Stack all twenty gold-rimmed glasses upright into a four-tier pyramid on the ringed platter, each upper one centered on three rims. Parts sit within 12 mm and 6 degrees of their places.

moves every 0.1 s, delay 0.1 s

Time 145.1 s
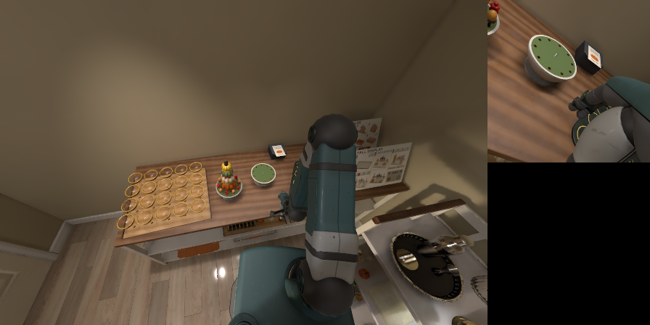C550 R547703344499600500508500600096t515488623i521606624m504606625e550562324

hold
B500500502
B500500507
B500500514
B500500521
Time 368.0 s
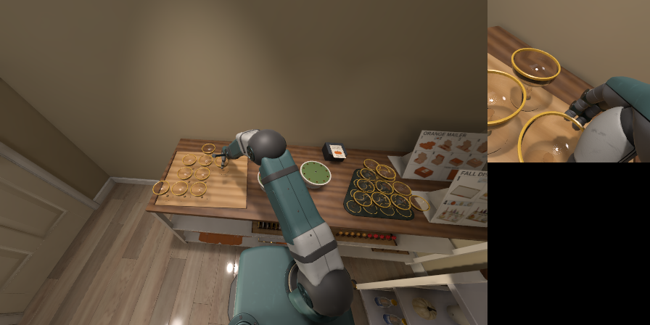C550 R465686410469595498495500600075t515496625i521587625m504585625e513574325

hold
hold
R501486500
R502471500
R504457501
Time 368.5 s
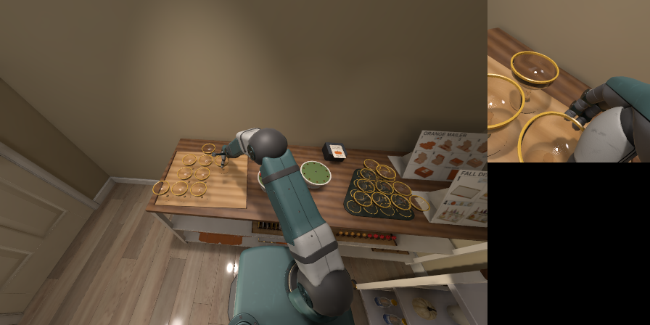C550 R466678409469595498495500600075t515496625i521586625m504585625e514571323

R507450501500501500500
R512446503500502500500
R517448503500503500500
R524452505500504500500
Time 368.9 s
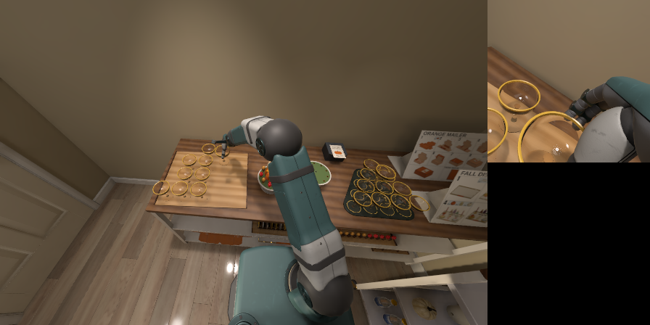C550 R471658411469595500498500600075t515496625i521586625m504585625e520558316

R531457507500505500500
R539465508500507500500
R545473509499508500500
R550482511499509500500
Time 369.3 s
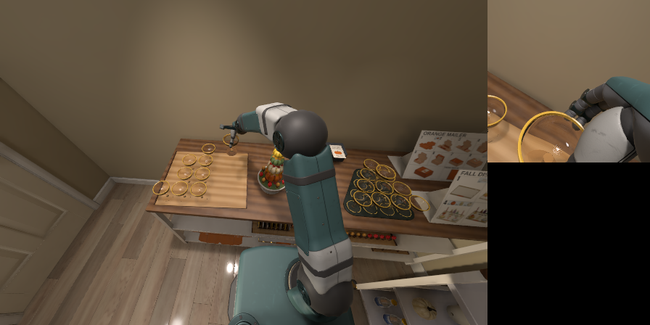C550 R486643414469595502508500600075t515496625i521586625m504585625e528551311

R553488512500509500500
R555492510500509500500
R555494509500509499500
R556494506500509500500
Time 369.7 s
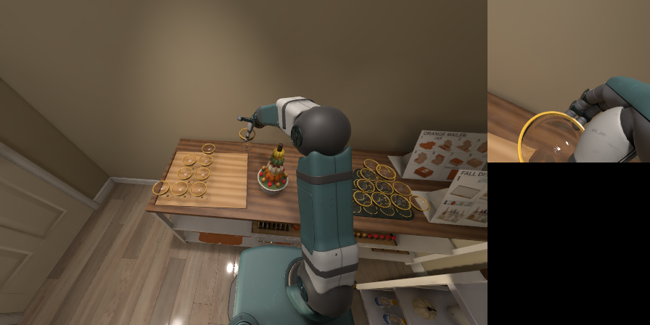C550 R512638419470595507523500597075t515496625i521586625m504585625e536548310

R556494503500509500500
R556493500500509500500
R556493497500509500500
R556493494500510500500
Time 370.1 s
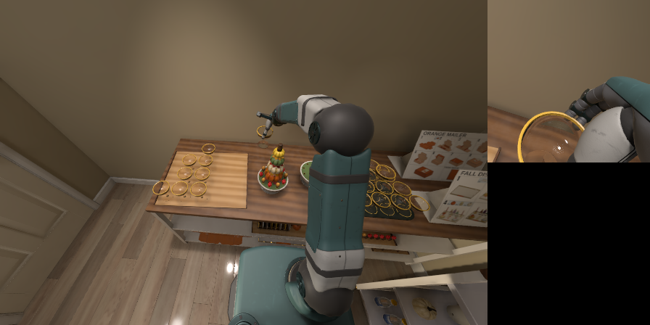C550 R532636420471595511535500594075t515496625i521586625m504585625e543546308

R556494491500510500500
R555493488500509500500t501516502i499488500m501493500
R555493486500509499500
R554493484500510500500
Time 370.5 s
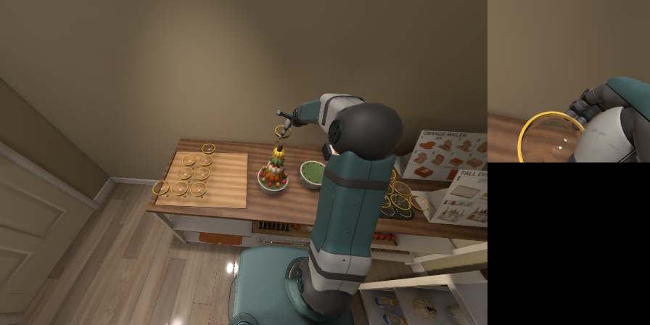C550 R556633415473595515548500588075t515495625i521586625m504584626e550543303

R553494481500510500500
R553494479500510500500
R552493478500510499500
R551493476499510500500
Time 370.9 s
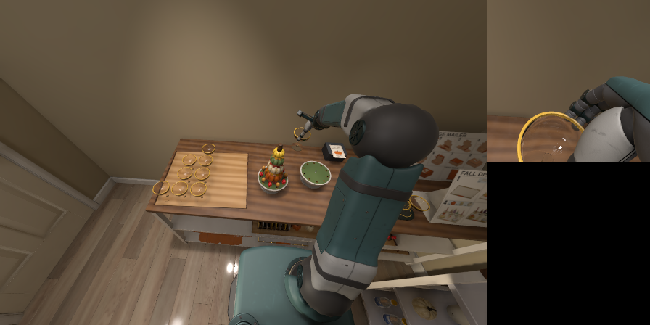C550 R578631407475595519561500579075t515495625i521586625m504584626e556540297

R550494474499510500500
R550494472500510499500
R549493471500510499500
R548493470500510500500
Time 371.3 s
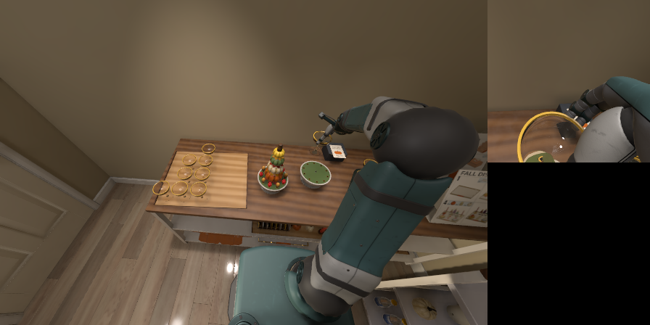C550 R601627395479595523574500568075t515495625i521586625m504584626e560538291

R548494470500511500500
R547494468500511500500
R546494467499510500500
R546494466499510500500
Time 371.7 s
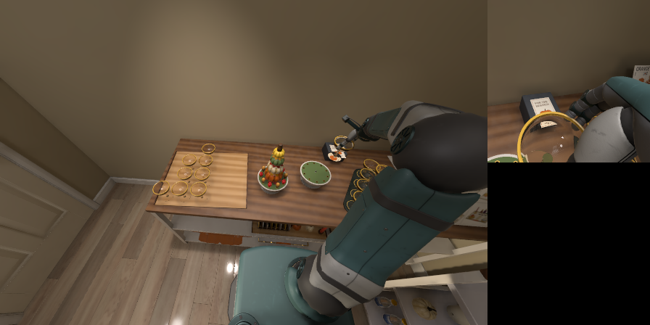C550 R621625382483595526584500555075t515495625i521586625m504584626e563536285

R546494467500511500500
R546494466500511500500
R546494466500511499500
R545494466500510499500
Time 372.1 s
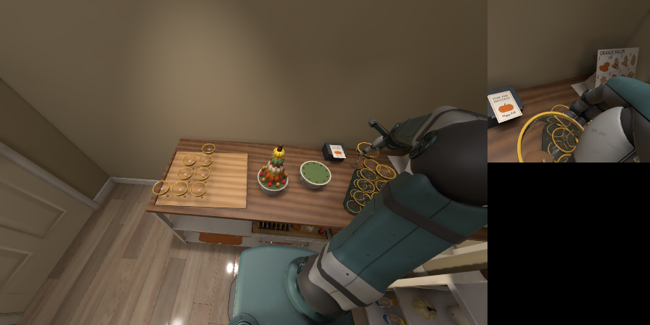C550 R638623370487595528591500542075t515495625i521586625m504584626e566536281

R545497466500510500500
R543507468500510500500
R539519471500509500500
R529534478499506500500
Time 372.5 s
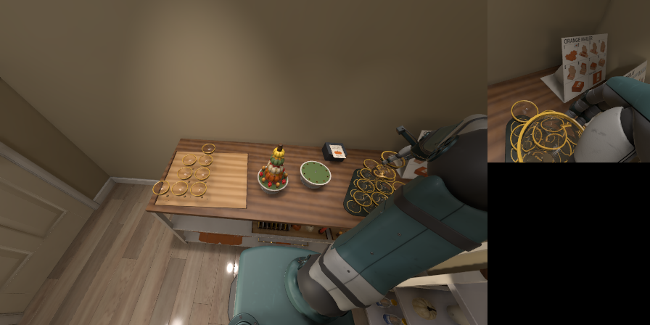C550 R656626357491595530596500528075t515495625i521586625m504584626e573537280

R519545486500504500500
R509552492
R503551496
R501542498
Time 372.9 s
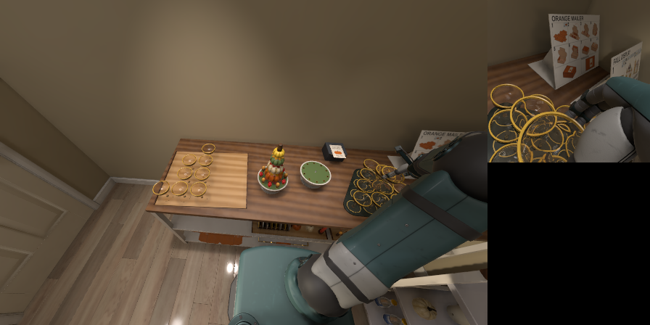C550 R661647353492595530597500525075t515495625i521586626m504584626e582544285

R500529499
R500515499
hold
hold
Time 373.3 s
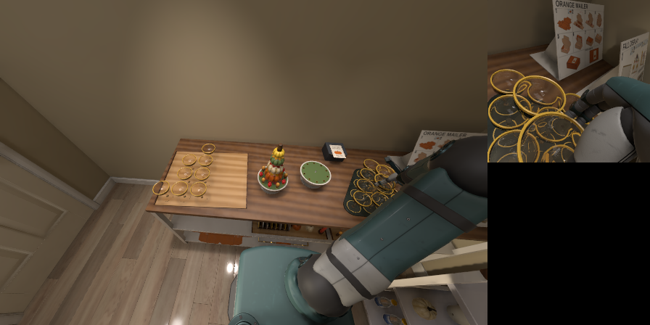C550 R661655353492595530597500525075t515495625i521586626m504584626e586547288

R500499500500500500500
R500500500
R503505500
R505510499
R504513499
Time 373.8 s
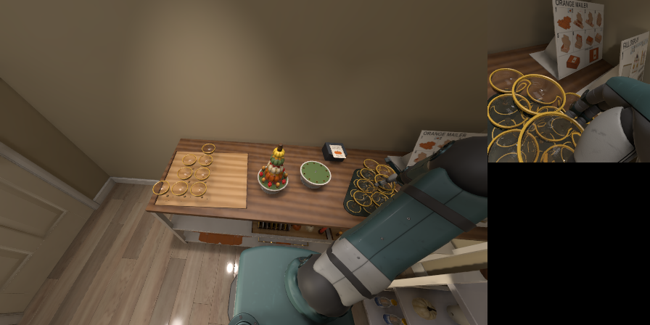C550 R662657353492595530597500525075t515495625i521586626m504584626e587548289

R501512500t499517502
R500507500
hold
R500501499500500500500
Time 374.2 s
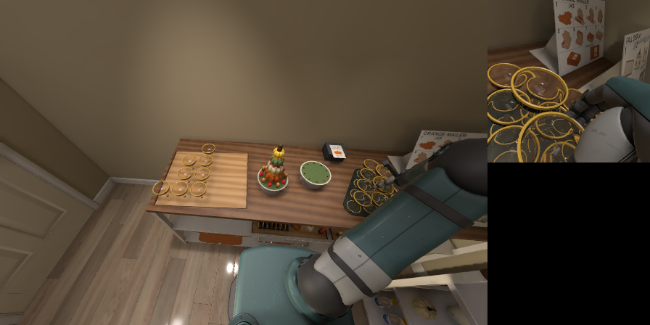C550 R662661353492595530597500524075t515495625i521586626m504584626e589549290

hold
Rt500513502i500492500m500496499
Rt500504501i500497500m500498500
Rt500499500i500501500m500501500
Rt500497499i500503500m500503500
Rt500496499i500505500m500505500
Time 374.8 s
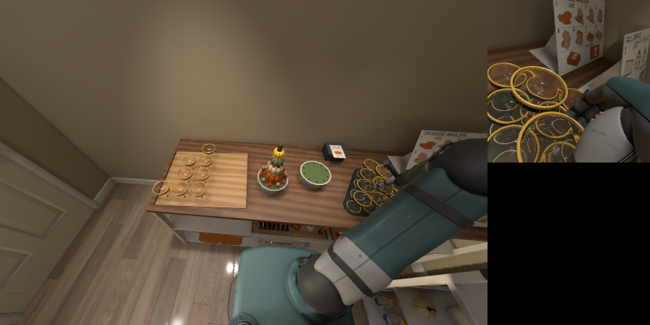C550 R662661353492595530597500524078t515493625i521587625m504585626e589549290

Rt500495499i500514500m500520499
Ri500512500m500517500
Ri500507500
Rt500502501i500503500m500503500
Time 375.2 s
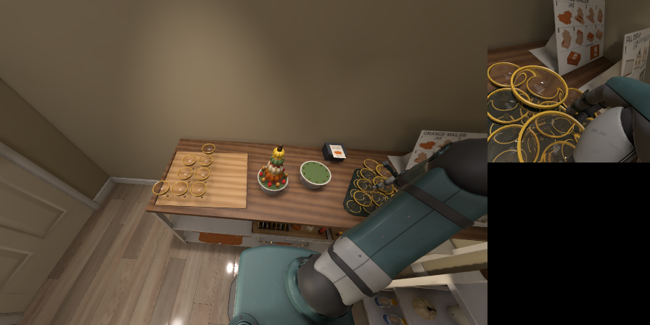C550 R662661353492595530597500524096t515489623i521601626m504602626e589550290

hold
hold
hold
hold
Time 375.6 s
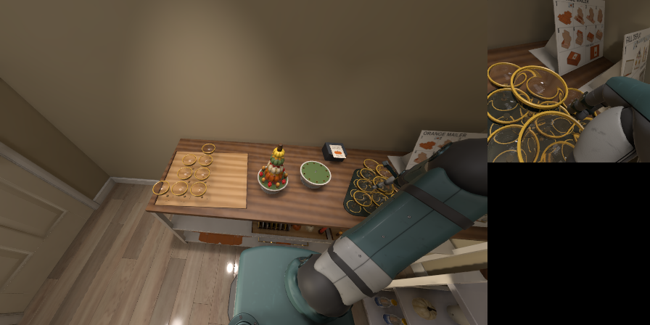C550 R662661353492595530597500524096t515491624i521601626m504603626e589550290

R497487501
R492474504500498500500
R483467514499495499500
R475467525499492499500
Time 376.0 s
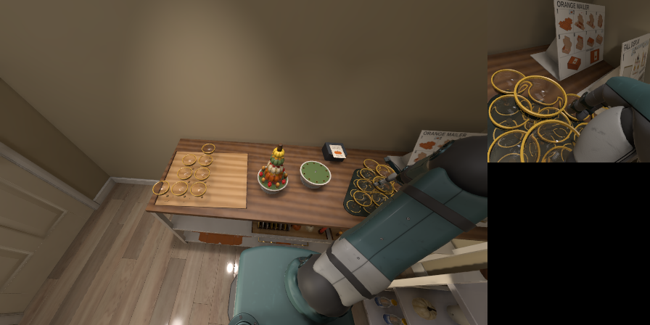C550 R659652356492595529596500528096t515491624i521601626m504603626e584545288

R468476534498489499500
R464487539498487499500
R462495542498487499500
R461499543498487499500
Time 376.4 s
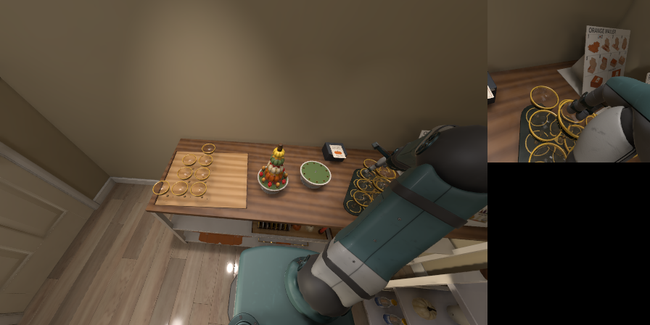C550 R644645371489596525589499545096t515491624i521601626m504603626e577543290

R460502543498487499500
R460502543499487499500
R460502542499487499500
R460502542499487499500
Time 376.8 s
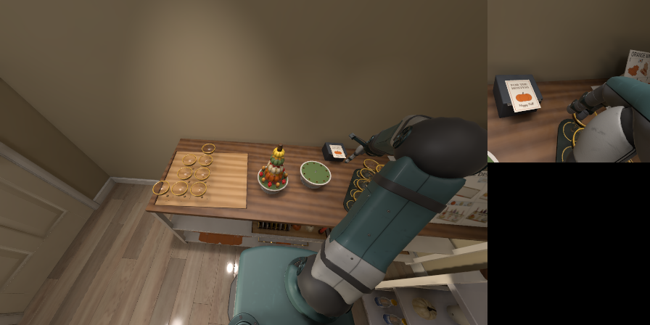C550 R628646388486597520579499561096t515491624i521601626m504603626e573545298

R460502542499487498500
R459503542499488498500
R458503541499488498500
R458503539499488498500
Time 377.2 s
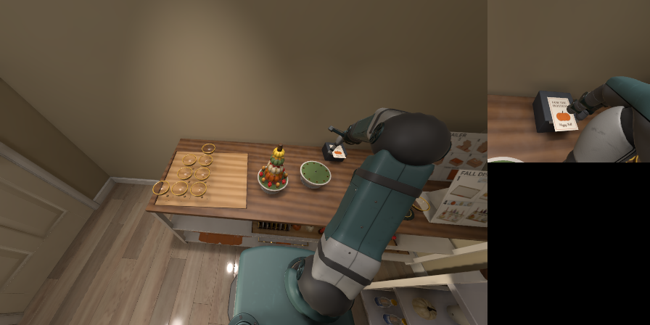C550 R610647405486598515566498575096t515491624i521601626m504603626e569549306

R457502538499488498500
R455502537499488498500
R453503535500488498500
R452503532500488498500
